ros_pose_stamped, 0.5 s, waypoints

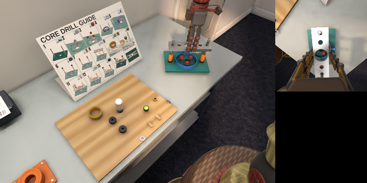R 540 -394 132, 0 0 -100, 71 -71 0, 57. Camera 170 294 700, 46 -42 -78, -69 -72 -1
pose: {position: {x: 0.5401, y: -0.3942, z: 0.1316}, orientation: {x: -0.924, y: -0.383, z: 0.000, w: 0.002}}
gripper: {position: 0.0574}

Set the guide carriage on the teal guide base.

pose: {position: {x: 0.5409, y: -0.3942, z: 0.0926}, orientation: {x: -0.922, y: -0.386, z: -0.001, w: 0.001}}
gripper: {position: 0.0675}
